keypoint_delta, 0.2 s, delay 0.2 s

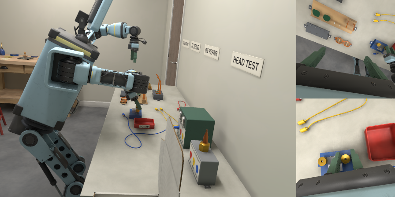R -18 493 1483, 50 87 6, 14 -1 -99, 28. L -92 235 1815, 0 100 0, 23 0 -97, 110. Base. Camera 1367, 2 28 96, 100 -8 0

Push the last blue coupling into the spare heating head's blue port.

R485475475460499544501500560 L499499499
